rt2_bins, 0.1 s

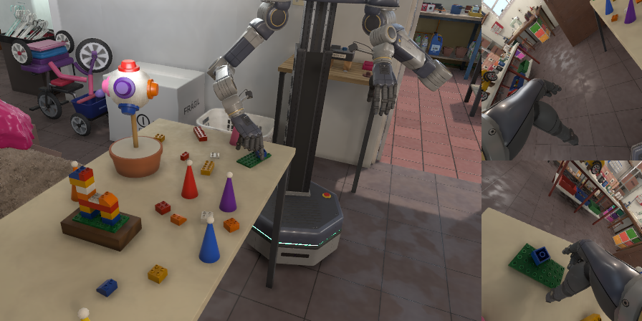R 494 -265 793, 1 0 -100, 60 80 0, 64, tips 15 -7 124, 17 101 126, 6 42 77, -10 40 66, -22 39 60. L 431 147 975, -1 0 -100, -100 0 1, 96, tips 15 12 123, 21 -106 124, 4 -106 125, -13 -107 122, -28 -104 102. Base. Camera 1682 -276 1422, -87 -1 -49, -5 100 5

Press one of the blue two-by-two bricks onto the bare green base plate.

0 128 128 128 128 128 128 68 128 128 128 128 128 128 128 128 127 128 128 128 128 128 128 128 128 128 128 128 128 0 128 128 128 128 128 128 128 128 128 128 128 128 128 128 128 128 128 128
